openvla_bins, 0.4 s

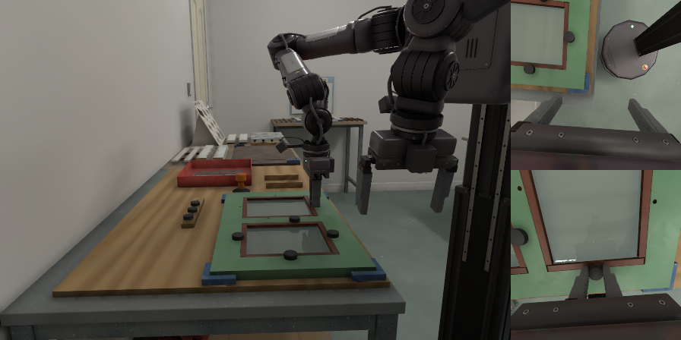R 155 79 896, 2 97 23, -2 -23 97, 23. L 234 56 556, 2 91 42, 100 -3 1, 110. Camera 330, -2 -97 -23

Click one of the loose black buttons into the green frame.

128 122 127 128 128 128 0 128 128 128 128 128 128 255
